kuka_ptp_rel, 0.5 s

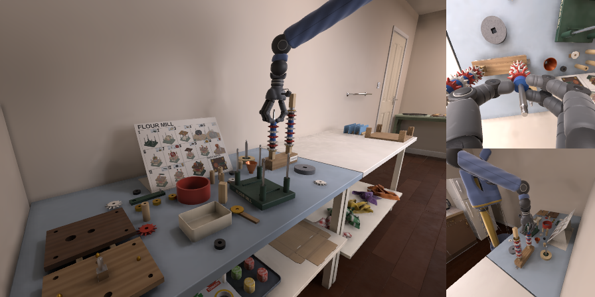R joints 58 125 -91 102 -57 13 54, 152 -941 241, 5 2 -100, 95 29 6, 18, tips 0 -22 159, 15 18 160, -15 19 160. Torso joints 797. Base. Camera 608 9 376, -19 -95 -25, -98 20 -1

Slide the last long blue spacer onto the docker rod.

PTP_REL {A1 0.00, A2 -0.03, A3 -0.02, A4 -0.05, A5 0.01, A6 0.02, A7 -0.02}
GRIP(28.4)
SET_thumb({thumb_x 0.0, thumb_y -7.5, thumb_z 0.7})
SET_index({index_x 0.0, index_y 6.7, index_z 1.1})
SET_middle({middle_x 0.0, middle_y 6.9, middle_z 1.0})
